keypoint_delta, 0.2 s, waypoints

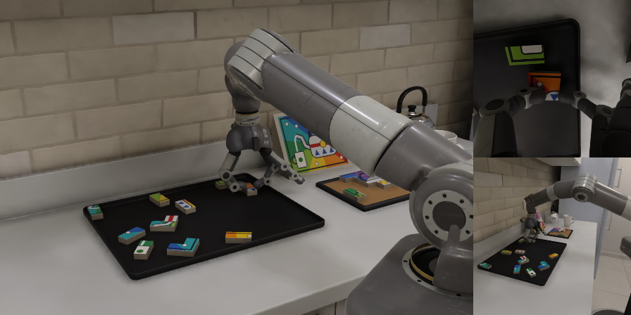R 28 543 1322, 3 100 1, 95 -4 31, 19, tips 0 -23 159, 30 125 157, 0 20 161, -30 125 157. Base. Camera 562, 0 33 94, 100 1 0

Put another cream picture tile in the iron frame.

R500500500514500505486501495t500502498i500494505m500494497r500496504 B500500500
